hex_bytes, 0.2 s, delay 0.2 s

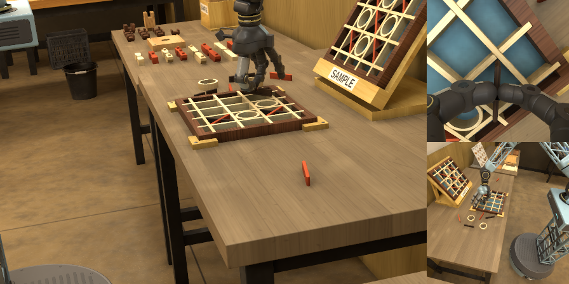R 69 455 1694, -1 99 12, 53 -10 84, 0, tips 0 -13 158, 30 109 169, 0 10 160, -30 108 169. Camera 508, -3 34 94, 100 9 0

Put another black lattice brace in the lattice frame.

7FE7FF82B7FE7FF80FFFF800800800800800800800800800800800800
